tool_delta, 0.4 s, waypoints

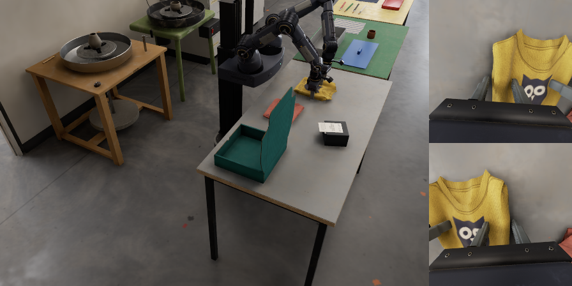R 553 1196 1838, 10 98 17, -49 20 -85, 47. L 633 1197 1973, -10 98 -16, -49 -19 -85, 47. Base. Camera 1221, -2 65 76, 100 4 0

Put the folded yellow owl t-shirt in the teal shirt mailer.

R500501505501500500500 L501499506499500500500 B500500500
